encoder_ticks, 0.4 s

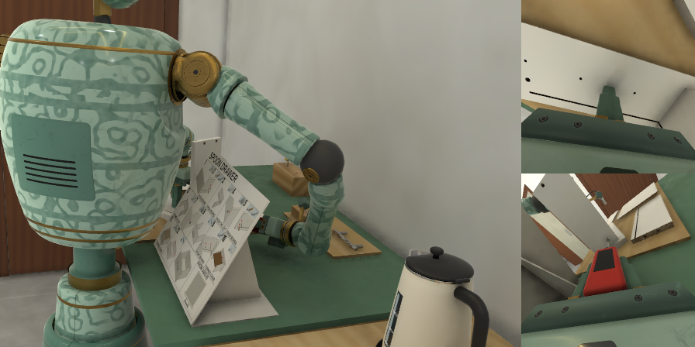R joints -19 66 -31 87 -19 69 -142, 276 -316 69, 47 88 -13, 77 -47 -43, 42. L joints 73 1 -106 76 96 -84 -100, 412 -35 39, 1 1 -100, -41 -91 -1, 0. Torso joints 393. Base. Camera -1149 -681 644, 93 23 -28, 26 -96 7
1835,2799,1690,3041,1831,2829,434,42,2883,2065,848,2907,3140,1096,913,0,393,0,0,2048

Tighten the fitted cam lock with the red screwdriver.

1862,2797,1682,3047,1818,2806,464,32,2866,2057,843,2887,3134,1108,900,0,392,0,0,2048
